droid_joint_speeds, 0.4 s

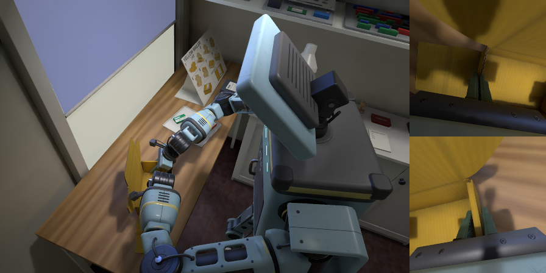R joints 54 36 -72 104 28 -68 58, 492 -139 23, 54 12 -83, 19 -98 -2, 20. L joints 84 20 -103 97 62 -75 94, 442 64 43, 23 4 -97, 18 -98 0, 2. Torso joints 519. Base. Camera 256 494 987, 3 -67 -74, -99 -14 8

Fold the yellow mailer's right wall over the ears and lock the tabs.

[0.04, 0.00, 0.03, 0.03, 0.11, -0.08, -0.03, 0.82, -0.01, 0.00, 0.00, 0.01, -0.02, 0.00, 0.01, 1.00, 0.001, 0.000, 0.000, 0.000]
